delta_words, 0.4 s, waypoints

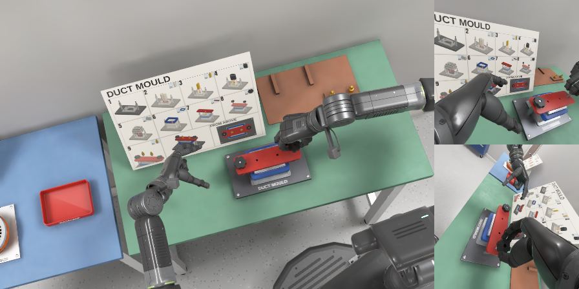R 67 1499 533, -1 100 1, -100 -1 -3, 26, tips 15 24 125, 23 66 125, 7 64 126, -10 43 56, -22 42 51. L -190 1500 479, 72 67 18, 24 0 -97, 96, tips 15 11 123, 24 -102 125, 6 -105 125, -10 -40 66, -21 -39 59. Base. Camera 1641, -9 94 34, 100 10 0

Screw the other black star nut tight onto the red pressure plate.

R down 9 close 14t502518495i500493498m499488495r500500500l500500500 L right 0 tipaway 0 close 1t500500501i499499499r500500500l500500500 B500500500
